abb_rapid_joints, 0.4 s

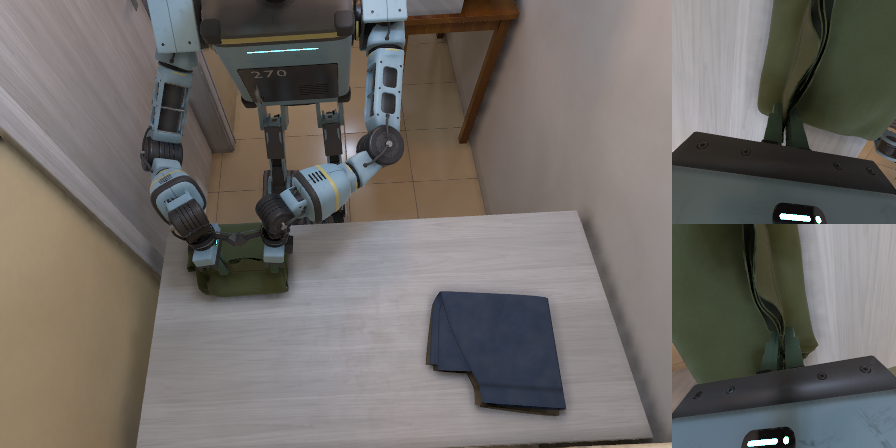R joints 60 22 -30 92 39 -99 -59, 569 -201 69, 21 15 -97, 98 0 22, 5. L joints 86 0 -71 66 52 -81 -30, 572 -65 70, 21 -15 -97, -98 0 -22, 7. Torso joints 444. Base. Camera 1024 109 1153, -46 -1 -89, 5 100 -3
T_ROB_R: MoveAbsJ [60.2,22.5,-30.0,91.6,39.2,-98.6,-59.4], vmax, fine, tool0;
T_ROB_R: g_MoveTo 5.5;
T_ROB_L: MoveAbsJ [86.0,-0.3,-71.5,66.3,51.8,-81.3,-30.0], vmax, fine, tool0;
T_ROB_L: g_MoveTo 6.8;
Set_torso [443.8];
Set_base [0.0,0.0,0.0];

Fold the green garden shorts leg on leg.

T_ROB_R: MoveAbsJ [59.7,24.2,-27.5,102.6,37.8,-101.6,-56.6], vmax, fine, tool0;
T_ROB_R: g_MoveTo 0.0;
T_ROB_L: MoveAbsJ [89.2,3.2,-72.4,78.8,48.5,-85.0,-22.7], vmax, fine, tool0;
T_ROB_L: g_MoveTo 7.7;
Set_base [-0.1,0.0,0.0];
